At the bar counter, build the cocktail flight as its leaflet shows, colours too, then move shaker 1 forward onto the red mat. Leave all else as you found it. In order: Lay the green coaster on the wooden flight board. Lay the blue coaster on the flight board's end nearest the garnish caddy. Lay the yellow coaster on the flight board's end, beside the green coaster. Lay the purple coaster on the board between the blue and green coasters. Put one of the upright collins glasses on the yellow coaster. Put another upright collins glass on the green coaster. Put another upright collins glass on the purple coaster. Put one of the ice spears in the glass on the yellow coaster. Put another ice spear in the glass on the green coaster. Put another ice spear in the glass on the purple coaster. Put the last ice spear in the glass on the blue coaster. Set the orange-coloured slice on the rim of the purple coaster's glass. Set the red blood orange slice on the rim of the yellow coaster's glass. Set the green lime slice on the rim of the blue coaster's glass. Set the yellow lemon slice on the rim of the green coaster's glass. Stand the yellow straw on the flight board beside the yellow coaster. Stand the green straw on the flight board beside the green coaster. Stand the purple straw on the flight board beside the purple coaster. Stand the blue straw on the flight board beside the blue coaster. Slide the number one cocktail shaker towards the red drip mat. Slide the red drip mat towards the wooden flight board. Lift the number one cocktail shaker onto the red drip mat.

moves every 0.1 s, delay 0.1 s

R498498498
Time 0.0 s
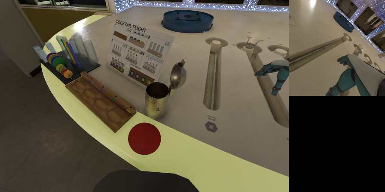C548 R628589346500600500507500600096t515488623i521606624m504606625r487607622l472604602e611511248 E504546

R498495498
R498488498e500491500
R499479498e498481501
R499471498e496473501
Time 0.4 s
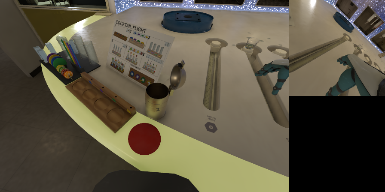C548 R628588346500600500507500600096t515488623i521606624m504606625r487607622l472604602e611511248 E504546

R498472498e496473502
R498475499e497475503
R498479499e498477503
R499480499e498478503
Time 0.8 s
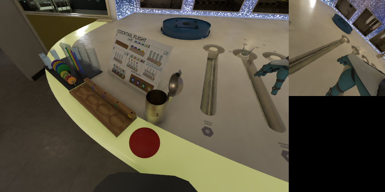C547 R628587348500600500508500600096t515488623i521606624m504606625r487607622l472604602e609510251 E504546

R499481499e499479503
R498486499e500481504
R498492499
hold
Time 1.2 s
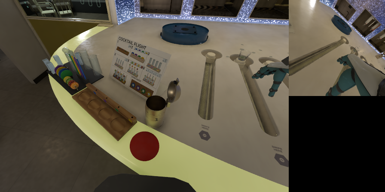C546 R628590350500600500507500600096t515488623i521606624m504606625r487607622l472604602e608510254 E504546

hold
hold
hold
hold
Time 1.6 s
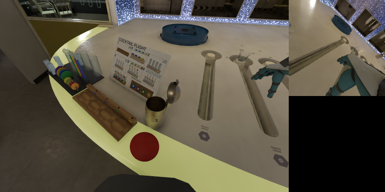C546 R628590350500600500507500600096t515488623i521606624m504606625r487607622l472604602e608509255 E504546

E488499
E462495
E428491
E399488
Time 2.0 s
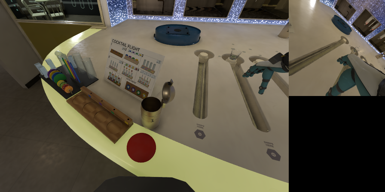C546 R618590360500600500499500600096t515488623i521606624m504606625r487607622l472604602e605509264 E499545

E384486
E388487
E410489
E445494
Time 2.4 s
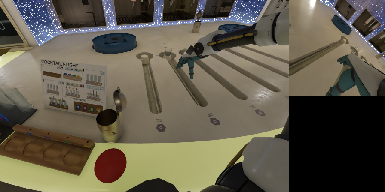C543 R546592400500600500454500589096t515488623i521606624m504606625r487607622l472604602e578510308 E472542

hold
hold
hold
hold
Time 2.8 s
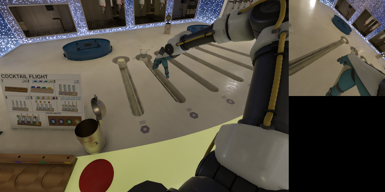C542 R522592405500600500443500582096t515488623i521606624m504606625r487607622l472604602e566511318 E465541

hold
hold
hold
hold
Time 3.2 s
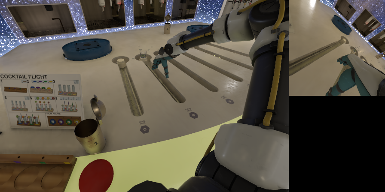C542 R522592405500600500442500582096t515488623i521606624m504606625r487607622l472604602e566511318 E465541

R502498497
R506498496500501501500
R509497495500501502500
R511498494500501503500
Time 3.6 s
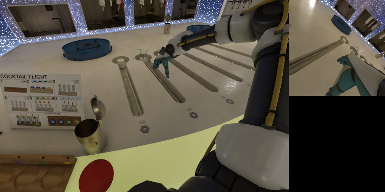C542 R523592405499600500443500582096t515488623i521606624m504606625r487607622l472604602e568511318 E465541

R511498493500501503500
R512499493500501503500
R511499493500501504500
R509500492500501505500
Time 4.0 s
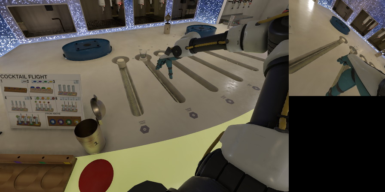C542 R527592403495600500444497583096t515488623i521606624m504606625r487607622l472604602e578518315 E465541

R506500492500501505500
R503500493501501505500
R499500494502500506500
R494500495503501506500
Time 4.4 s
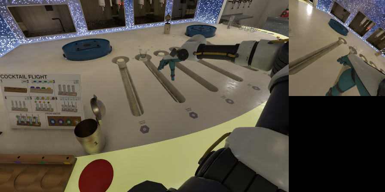C542 R529592401488599501446493584096t515488623i521606624m504606625r487607622l472604602e588531312 E465541

R489499495503501506500
R485497496504501507500e507552499
R481495498504501507500e501553501
R478491499505501507500e494551504
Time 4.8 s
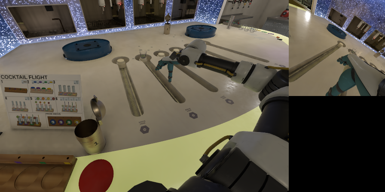C542 R525593400479598506447484584096t515488623i521606624m504606625r487607622l472604602e594552310 E465541

R476494499505501507500
R476486501505502507500
R476485500505502506500
R476485499504502506500
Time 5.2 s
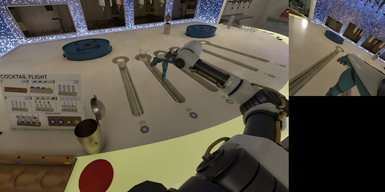C542 R516588401470595513451473583096t515488623i521606624m504606625r487607622l472604602e591569312 E465541

R478485499504502506500
R481486499504502505500
R484487499503501504500
R487489499502501503500
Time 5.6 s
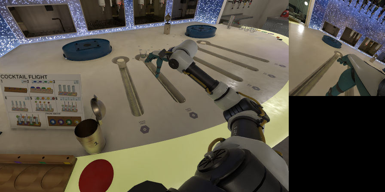C542 R508583401464591519456465583096t515488623i521606624m504606625r487607622l472604602e583581315 E465541

R491492499502501502500
R495495499
hold
hold
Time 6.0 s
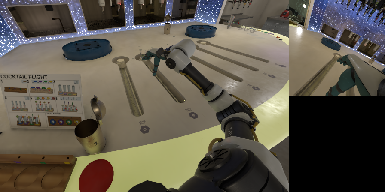C542 R505580401462590521458463582096t515488623i521606624m504606625r487607622l472604602e579586316 E465541

hold
hold
hold
R498497498
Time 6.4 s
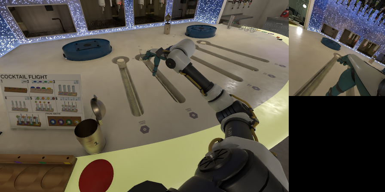C542 R505580401462590521458463582096t515488623i521606624m504606625r487607622l472604602e579586316 E465541

hold
hold
hold
R492497499501500502500
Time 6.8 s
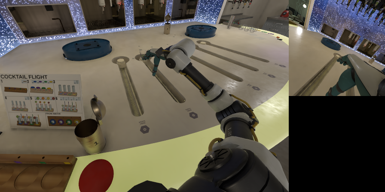C542 R505580401462590521458463582096t515488623i521606624m504606625r487607622l472604602e579586316 E465541

R484496499501500503500
R473494497502498503500
R466493495
R466488497500500497500
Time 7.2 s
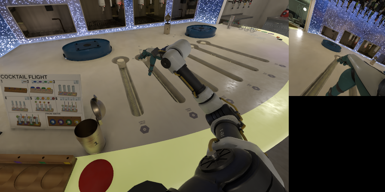C542 R498579400458588522458460581096t515488623i521606624m504606625r487607622l472604602e571592318 E465541

R469484501498504493500
R474488506496508492500
R478494509495510494500
R484495508498506498500
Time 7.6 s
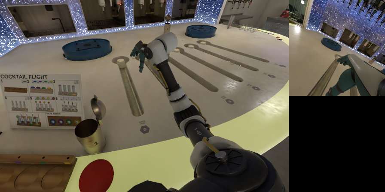C542 R487575402466592521460466585096t515488623i521606624m504606625r487607622l472604602e542600325 E465541

R489492506501501502500
R495493502502498503500
hold
hold
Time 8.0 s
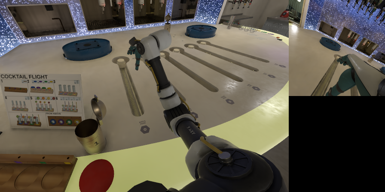C542 R483573404465591521462465586096t515488623i521606624m504606625r487607622l472604602e532599326 E465541

hold
hold
B500501500
B500504499
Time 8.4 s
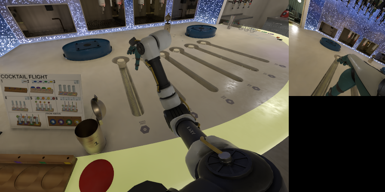C542 R483573404465591522462465586096t515488623i521606624m504606625r487607622l472604602e532599326 E465541

B500509499
B500514498
B500519497
R497497497 B500524497
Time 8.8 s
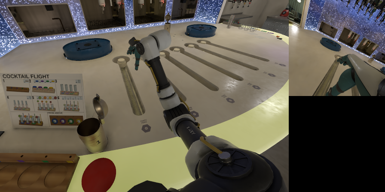C542 R483573404465591521462465586096t515488623i521606624m504606625r487607622l472604602e531599326 E465541

B500528496
B501532495
B501537495
B501542494
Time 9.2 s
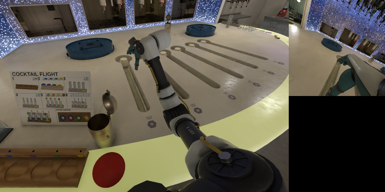C542 R483573404465591522462465586096t515488623i521606624m504606625r487607622l472604602e532599327 E465541

B500545494
B500549493
B501553493
B501555492
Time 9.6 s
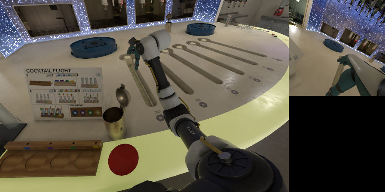C542 R483573404465591522462465586096t515488623i521606624m504606625r487607622l472604602e533599328 E465541

B501559491
B501562491
B501565491
B501568491
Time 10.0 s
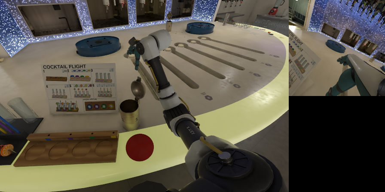C542 R483573404465591522462465586096t515488623i521606624m504606625r487607622l472604602e533599328 E465541

B501570490
B501570490
B501573490
B501575490
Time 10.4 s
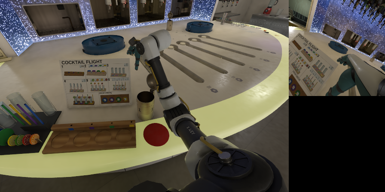C542 R483573404465591522462465586096t515488623i521606624m504606625r487607622l472604602e534599329 E465541

B501574489
B501576489
B501575489
B501575489
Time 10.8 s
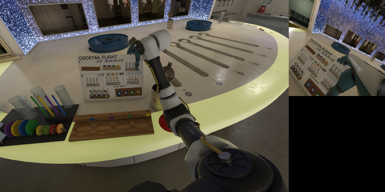C542 R483573404465591522462465586096t515488623i521606624m504606625r487607622l472604602e534599329 E465541

B501576489
B501575490
B501574490
B501573490
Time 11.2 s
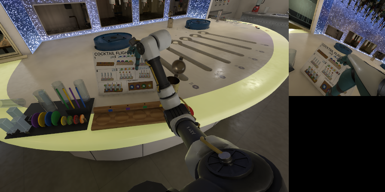C542 R483573404465591522462465586096t515488623i521606624m504606625r487607622l472604602e535599329 E465541

B502572490
B502570490
B501568490
B500565491
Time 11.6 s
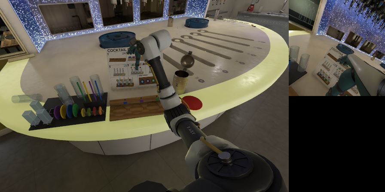C542 R483573405465591522462465586096t515488623i521606624m504606625r487607622l472604602e534599329 E465541

B501563491
B501560491
B501556492
B500554493
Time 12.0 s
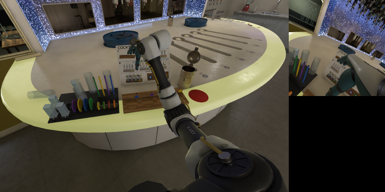C542 R483573405465591522462465586096t515488623i521606624m504606625r487607622l472604602e534599329 E465541

B500549493
B501546493
B501542494
B500537495
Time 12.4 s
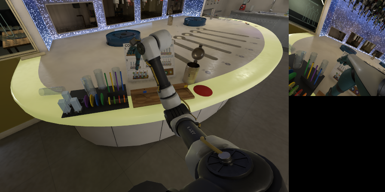C542 R483573405465591522462465586096t515488623i521606624m504606625r487607622l472604602e534599328 E465541

B500533496
B500529496
B500524496
B500519497
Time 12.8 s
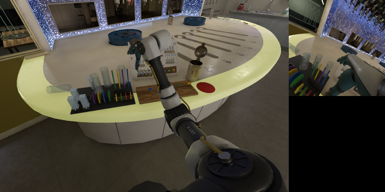C542 R484573405465591522462465586096t515488623i521606624m504606625r487607622l472604602e534599327 E465541

B501514498
B500510499
hold
hold
